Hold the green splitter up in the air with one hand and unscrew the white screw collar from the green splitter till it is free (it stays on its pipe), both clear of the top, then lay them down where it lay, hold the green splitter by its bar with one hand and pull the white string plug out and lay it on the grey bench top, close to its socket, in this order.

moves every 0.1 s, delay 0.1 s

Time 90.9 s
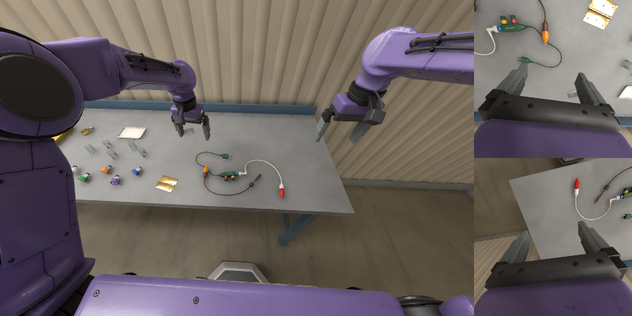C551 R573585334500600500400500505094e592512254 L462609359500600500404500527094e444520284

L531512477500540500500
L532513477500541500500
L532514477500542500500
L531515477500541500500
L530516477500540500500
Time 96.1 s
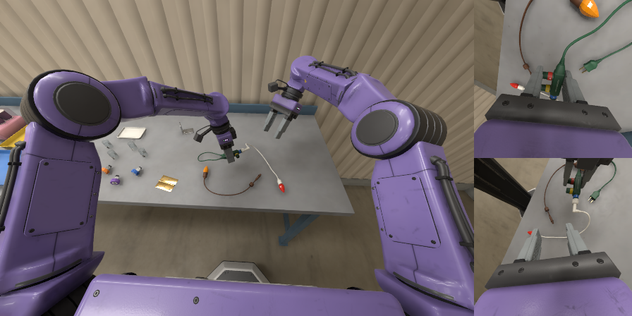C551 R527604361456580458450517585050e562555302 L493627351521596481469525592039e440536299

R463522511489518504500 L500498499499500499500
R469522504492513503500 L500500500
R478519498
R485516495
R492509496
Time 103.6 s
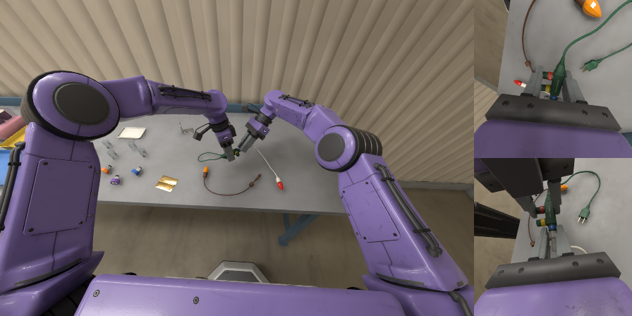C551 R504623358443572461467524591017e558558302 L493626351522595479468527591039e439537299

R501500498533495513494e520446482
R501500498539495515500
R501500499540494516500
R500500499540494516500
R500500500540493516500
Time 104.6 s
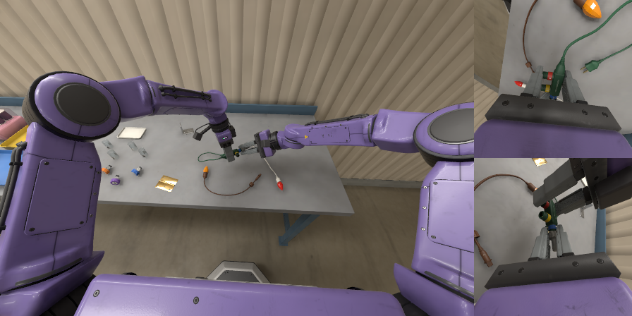C551 R504624359414546523469419549017e596552292 L493626350522595479469527591039e440537299

R500500500541493516500
R500500500541494517500
R500500500540494516500
R501500500534496514500
R500500500526497511514
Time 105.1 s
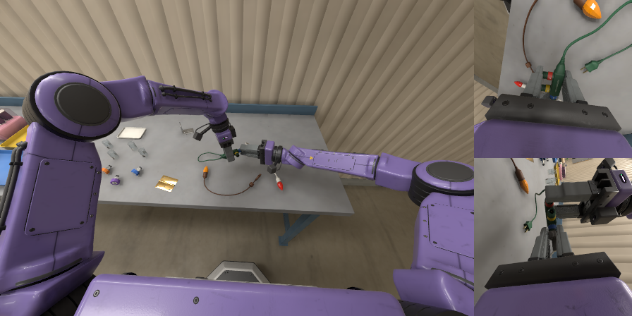C551 R504623359405508530489401491017e608582288 L493626350521595479469527591039e440537299

R500500499516498507500
R500501500
hold
R500500500498501500500
R500500500489502496500
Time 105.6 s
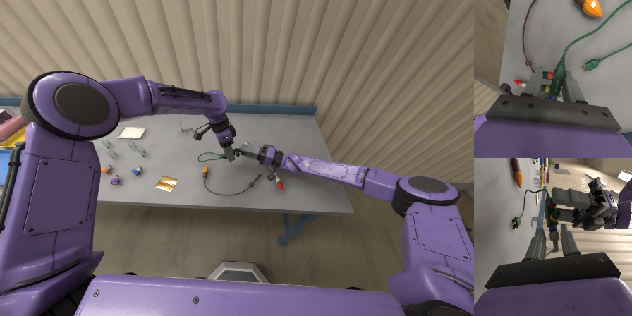C551 R504623359404495528497404472031e607587288 L494626351522595479469527591039e440537299

R500500500477503491500
R499500500460505484500e495437508 Le501500500
R498500499447506479500
R498500499441508476500e448390516
R501501501442509475500
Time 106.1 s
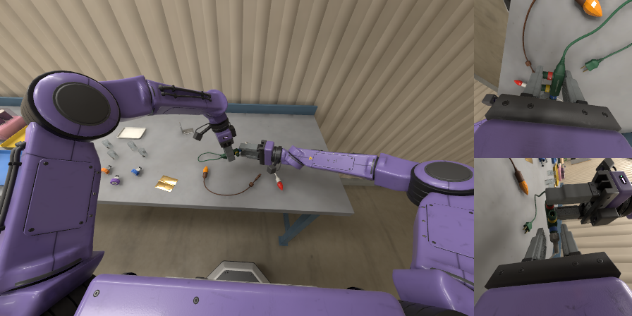C551 R503623358408526528479404521031e601561292 L493626351522595479469527591039e439536299

R503500502443509475500
R504499503444509475500
R503499501443508475500
R501500500443507476500
R499501499444507477500
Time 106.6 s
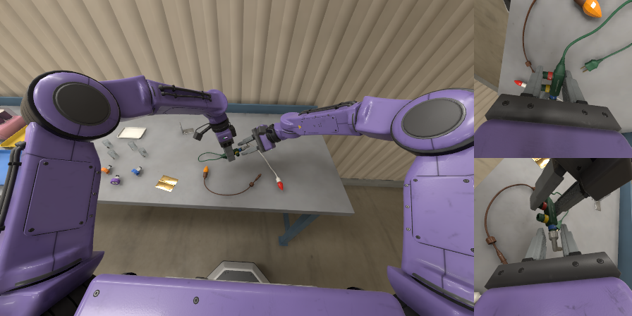C551 R505623359425566501462455581031e573539294 L494626351522595479469527591039e440536299

R499502498451506480500
R499502498462504484500
R500502498477502490500
R500501498489501495481
R500501498497500499500
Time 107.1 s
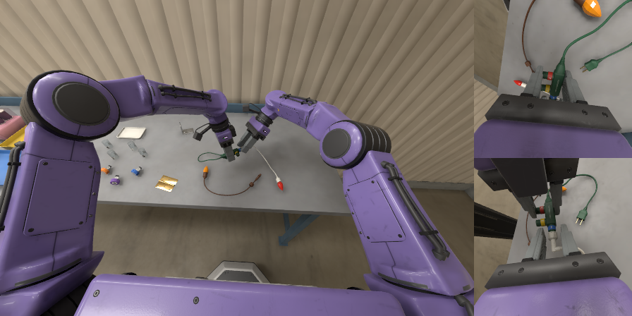C551 R505623359443572459467526591031e556562303 L494626351522595479468527591039e440536299

hold
hold
R499500500502499501500
R499500499507499503494
R499500499515498506500
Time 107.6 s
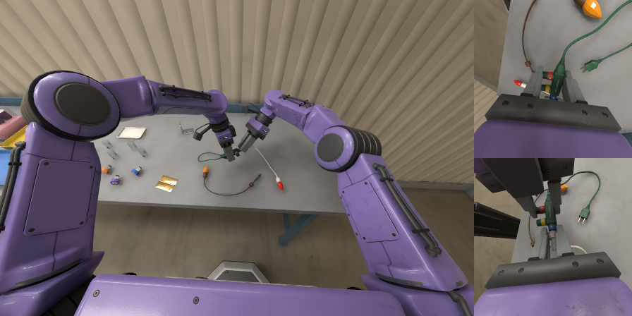C551 R505623358443572460467525591017e556561303 L493626351522595479468527591039e440536299

R500500498526496510500
R501500498534495513500
R501500498539494515500e526452480
R501500499540494516500
R500501499540494516500
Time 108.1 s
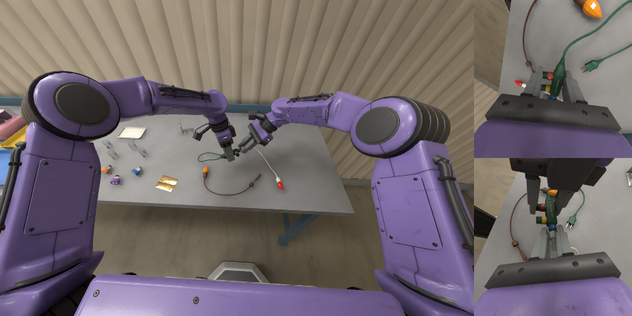C551 R505623359431572490461474588017e566541296 L493626351522595479469528591039e440537299

R500501500540494516500
R500501500540494516500
R500500500540493516500
R499500499540493516500
R499500499540494516500
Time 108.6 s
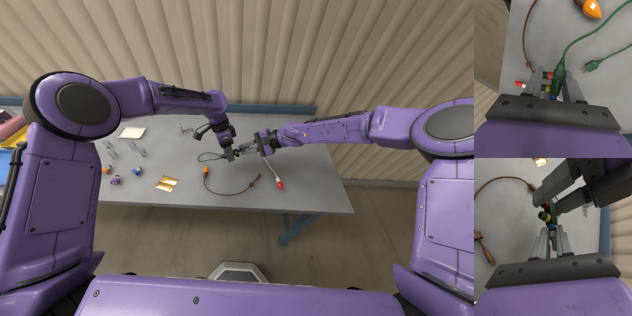C551 R505623359415549520468422553017e591547293 L493626350522595479469527591039e440537299

R499500500540494516500
R500500500541494516500e539572491
R500500500541494516500
R500501500540495516500
R500500500533496514500
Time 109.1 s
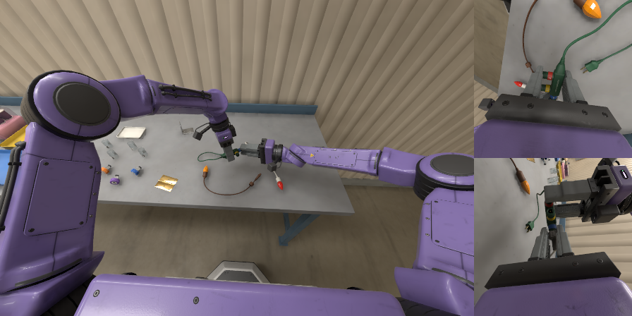C551 R505622359406511531487401496017e607575289 L493625350521595479469527591039e440536299

R500500500526497511514
R500500500515498506500
hold
hold
R500500500498500499500
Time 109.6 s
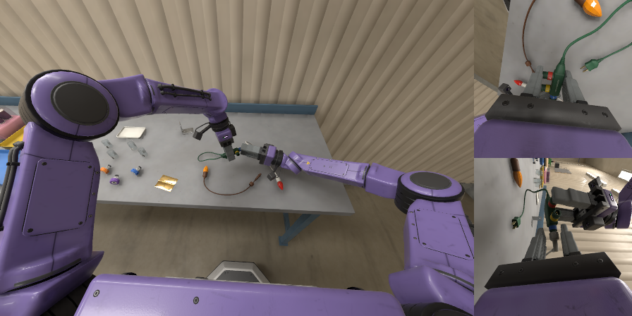C551 R505622359404495529497404473031e607584289 L494625351522595479469527591039e440536299

R500500500488502496500
R500500500475503491500
R498500499458505484500
R498500499447506478500
R499500499442508476500e445393513
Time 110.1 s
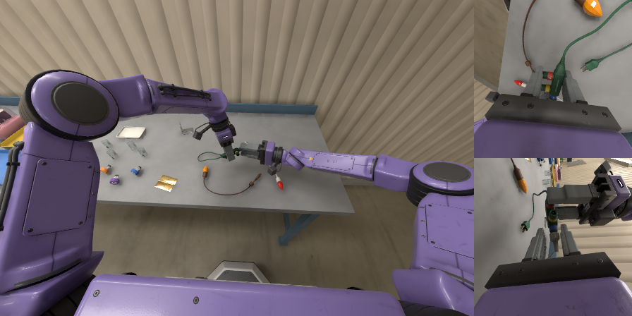C551 R504622358407521529482403514031e605568290 L493625351522595479468527591039e439536299

R502501501442509475500
R503500502443509475500
R503499503443509475500
R502499501443508475500
R500500500443508476500
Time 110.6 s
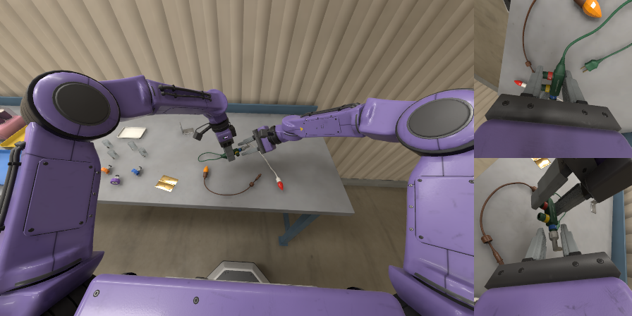C551 R505623359425566500462457582031e571539294 L494626351522595479469527591039e440536299

R499501499445507477500
R498502498452505480500
R500502498463504484500
R501502498478502491500
R501501498
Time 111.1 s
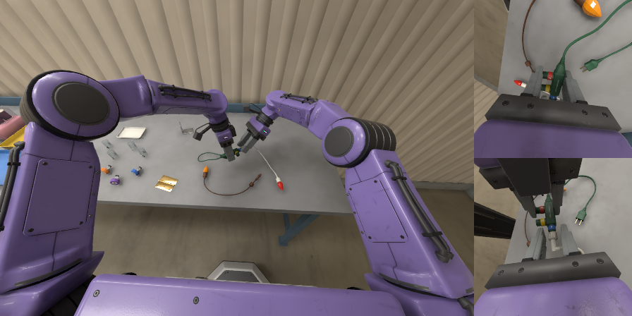C551 R505623359443572460467525591031e556560302 L494626351522595479468527591039e440536299

hold
hold
hold
R499500500500500499481
R499500500502500500500
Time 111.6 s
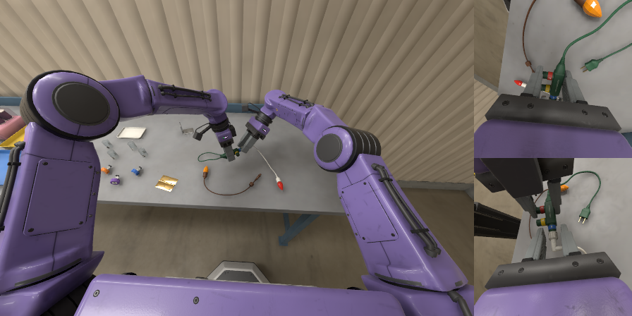C551 R505623358444571458467528590031e556562303 L494626351522595479469527591039e440536299

R499499500507499502500
R500499499515498506500
R500500499525496510500
R501500498533495513494
R501500499538494515500
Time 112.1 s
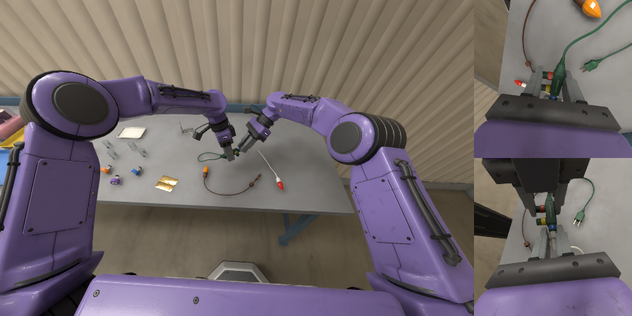C551 R505623358439574471464507593017e558553301 L493626351523595479469527591039e439536299

R501500499540494515500e530462481
R501500499540494516500
R500500500540494516500
R500500500540494516500
R500500500540493516500
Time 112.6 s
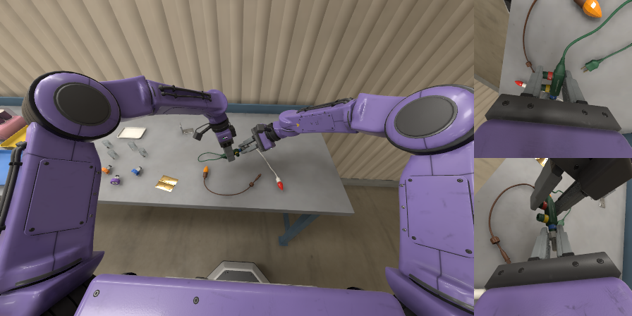C551 R505623359422562510463441572017e578539293 L493626351522595479469527591039e440537299

R500500499540493516500
R499500499541493516500
R499500500541494516500
R500500500541494516500e543573492
R500500500540494516500
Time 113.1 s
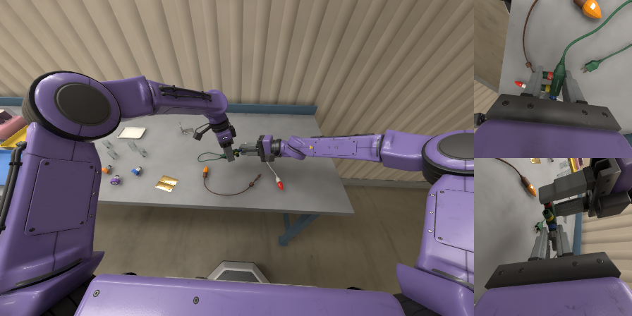C551 R504623359409528530477405521017e603563291 L493626350521595479469527591039e440537299

R500500500540494516500
R500500500534495514500
R500500500527496511514
R500500500516498506500
hold
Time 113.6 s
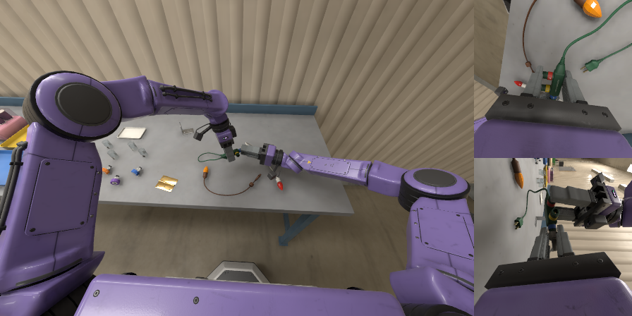C551 R505623359404497529495403474031e607583289 L494626351522595479469527591039e440536299

R500500500502500501500
R500500500498500500500
R500500500489501496500
R500500500477503491500
R498500499460505484500
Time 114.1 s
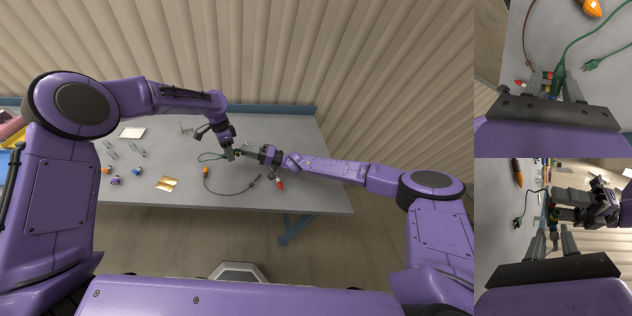C551 R505623359404500530494402479031e607583289 L493626351522595479469527591039e440536299

R498500498448507479500
R499500499442509477500e447396512
R502500501443509476500
R503500503445509476500
R503499503446509476500
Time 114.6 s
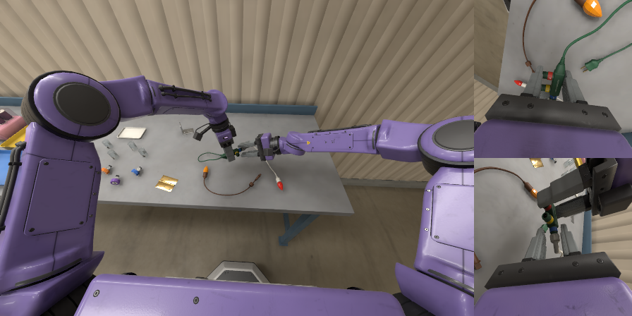C551 R505623358416552517466426558031e586544293 L494626351522595479469527591039e440536299

R502500501446508476500
R501500499445508477500
R499500499444507477500
R498501499450507479500
R499502499459505483500
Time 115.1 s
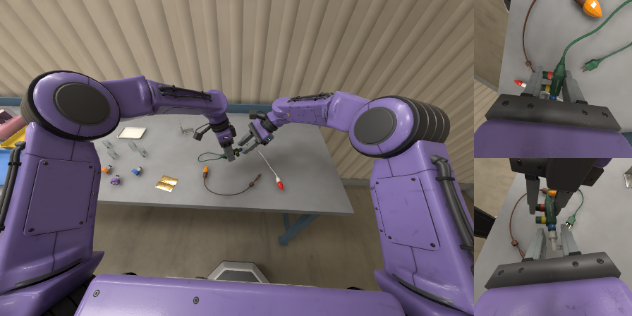C551 R505623359438574473463503593031e559549300 L494626351522595480468527591039e440536299

R500502498474503489500
R501501498487501495481
hold
hold
R499501499500500500500
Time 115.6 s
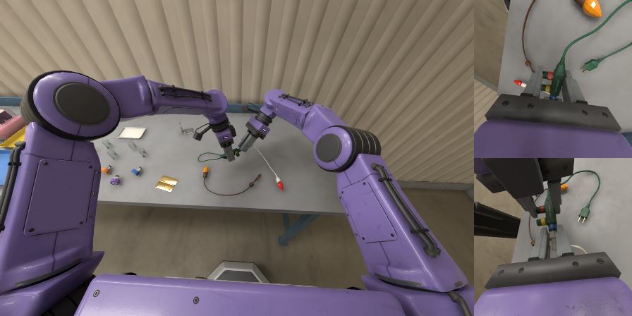C551 R505623359444572458468528591017e555562303 L493626351522595480468527591039e440536299

R499501500501500500500
R500500499506499503494
R500500499513498506500
R500500498524496510500
R500500498532495512500
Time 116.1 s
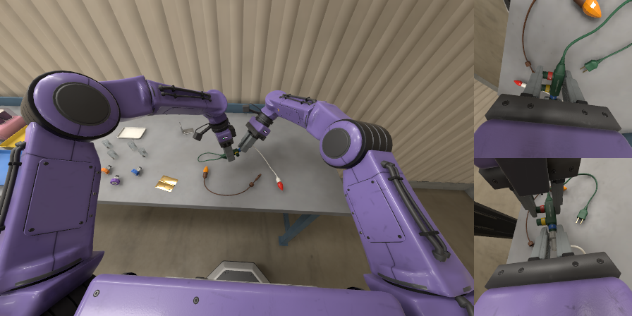C551 R505623358442573464466518592017e557557302 L493626351522595479469527591039e440537299

R501500498538494515500e522450479
R501500499540494516500
R501500499540494516500
R500500500540494515500
R500500500540493515500
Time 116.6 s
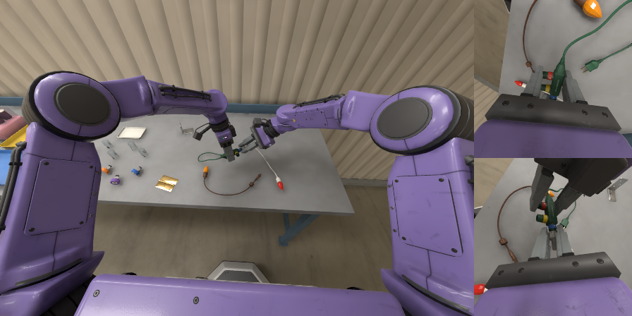C551 R505623359425567503462453580017e571537293 L493626351522595479469528591039e440537299

R499501500540493516500
R499501499540493516500
R499501499540493516500
R500500500540493516500
R500500500541493516500
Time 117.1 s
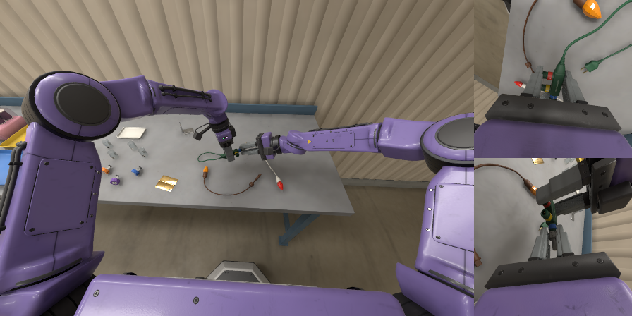C551 R505623359411537527473410534017e598554292 L493626350521595479469527591039e440537299

R500500500541494516500e531570493
R500500500540494516500
R500500500535495514500
R500499500528496511514
R500500500517498507500
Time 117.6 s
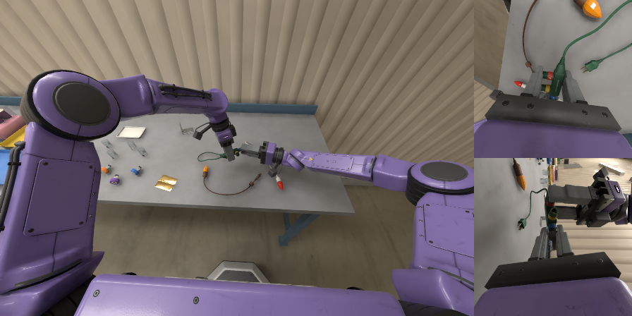C551 R505622359405501530493402479031e607579289 L494625351522595479469527591039e440536299

R500500500
hold
R500500500499500500500
R500500500490501497500
R500500500479503492500
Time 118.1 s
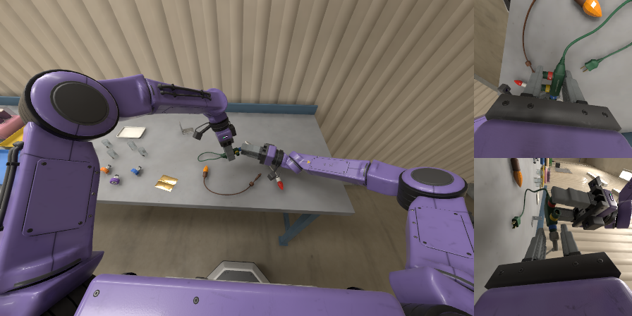C551 R505622359404497529495403475031e606581290 L494625351522595479469527591039e440536299

R498500500462505485500
R498500499449507479500
R498500499442508477500e448398511
R501500501443509476500
R503500502445509476500
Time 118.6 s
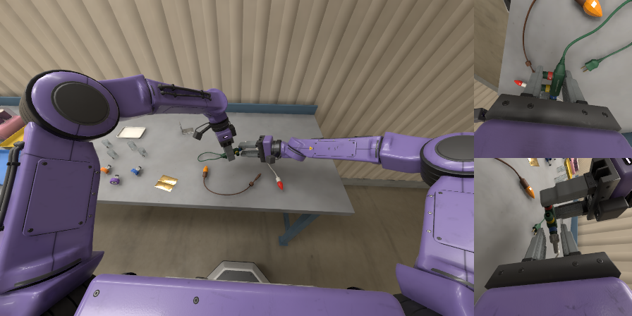C551 R504623358412542523471414543031e594550293 L493626351522595479469527591039e440536299

R503500502446509476500
R502500501445508476500
R501500500444508477500
R499500499444508477500
R499501499450507479500
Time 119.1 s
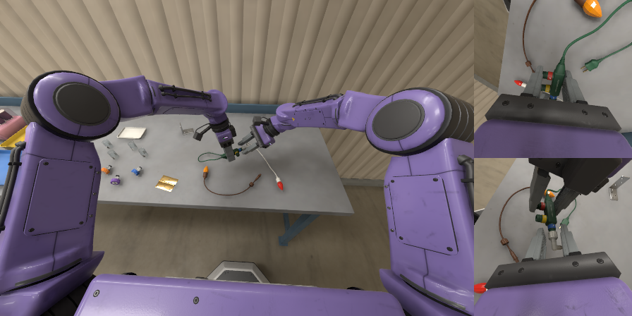C551 R505623359433573484462485591031e562543297 L494626351522595480469527591039e440536299

R499502498458505482500
R501502498472503488500
hold
hold
hold
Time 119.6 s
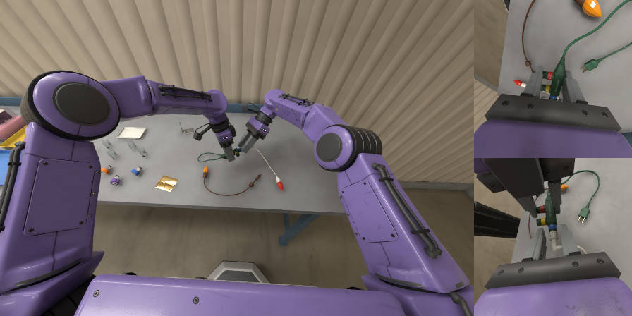C551 R505623358445572458468528591031e555561303 L493626351522595479468527591039e440536299

hold
R500501500500500500481
R500501501501500501500
R500500500506500503500
R500499500514499506500
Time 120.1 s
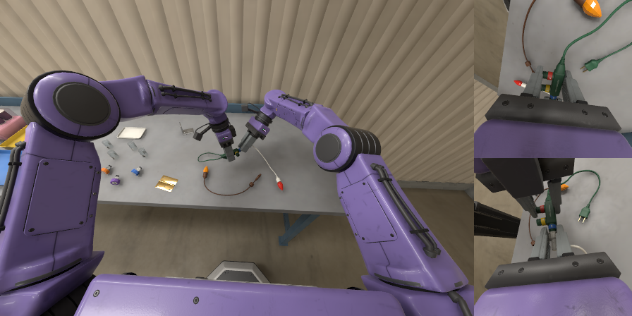C551 R505623358444572459467526591017e556561303 L493626351522595479468527591039e440536299

R500499499525497510500
R501499499534495513494
R501500499539494515500e521450479
R501500499540494515500
R501501500540494515500
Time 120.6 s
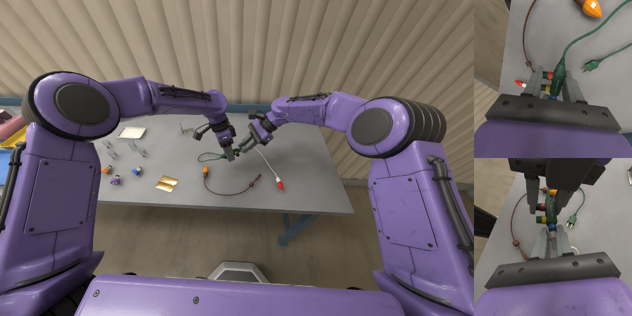C551 R505623359431572490461476589017e564540296 L493626351522595479469528591039e440537299

R501500500540494515500
R500500500540494515500
R500500500540493516500
R500500500540493516500
R500500500540493516500
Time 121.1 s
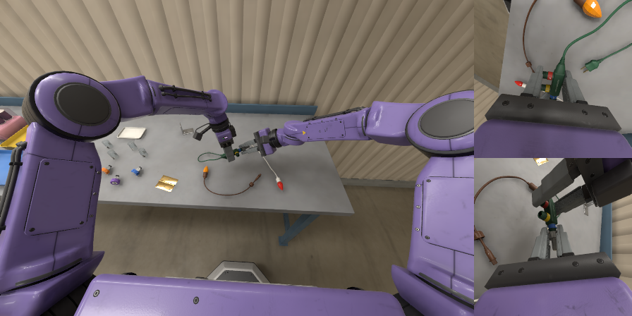C551 R505623359416550520467423554017e587543293 L493626351522595479469527591039e440537299

R500500500541494516500
R500500500541494516500
R500500500541494516500
R501500501540494516500e516562496 Le499499499
R501500500534495513500
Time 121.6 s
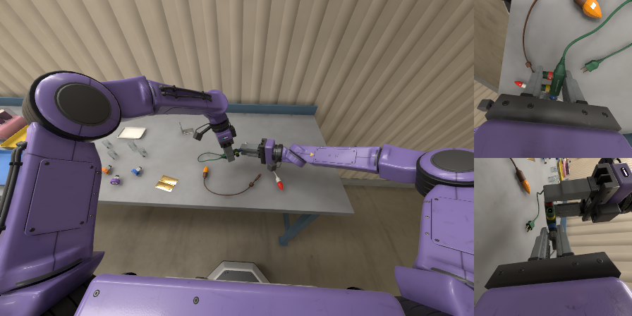C551 R505623359406513531486401498017e606572290 L493626350521595479469527591039e440537299

R500500500527496511514
R500500500516498506500
hold
hold
R500500500499500500500
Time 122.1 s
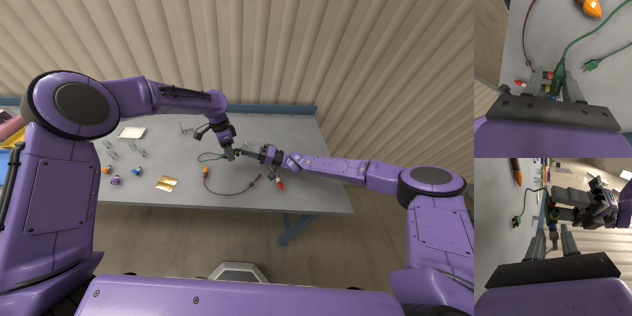C551 R505623359404496529496404473031e606581290 L494626351522595479469527591039e440536299

R500500500490502496500
R499500500477503491500
R498500499461505485500
R498500498449507480500
R499500499444508477500e448402509
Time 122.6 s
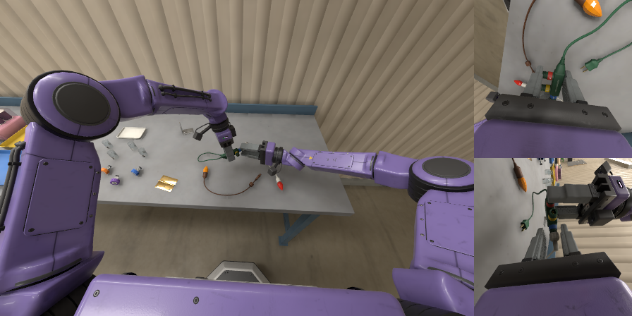C551 R504623358407521530482402511031e604566291 L493626351522595479469527591039e440536299

R501500501444509477500
R503500503445509477500
R502500502445509477500
R502499501445508476500
R500500500445508476500
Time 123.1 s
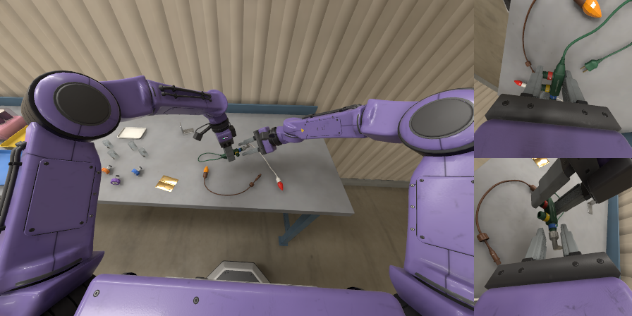C551 R505623359424565504462452579031e572538294 L494626351522595479469527591039e440536299

R499500499444507477500
R499501498449507479500
R500501498458506483500
R501502498473503488500
R501502498486501494481
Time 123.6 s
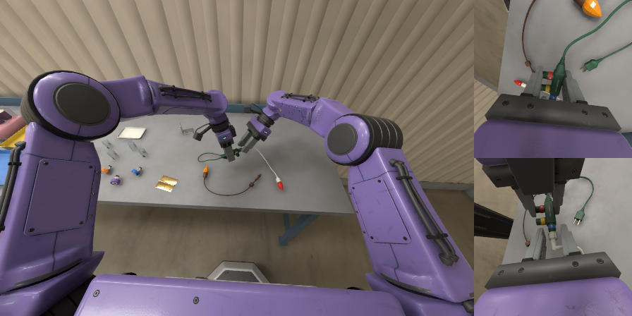C551 R505623359443573462468523592031e556558302 L494626351522595479468527591039e440536299

hold
hold
hold
R499500500501500501495
R499500500505499503500
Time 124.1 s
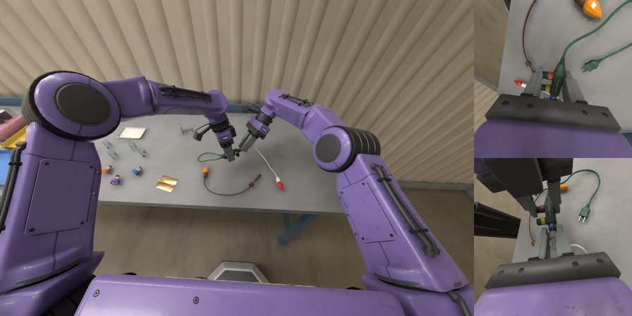C551 R505623359444572458468528591017e555562303 L493626351522595479468527591039e440536299

R500500499512498505500
R500500498523496509500
R501500498532495512500e514444481
R501500498538494515500
R501500499540494515500
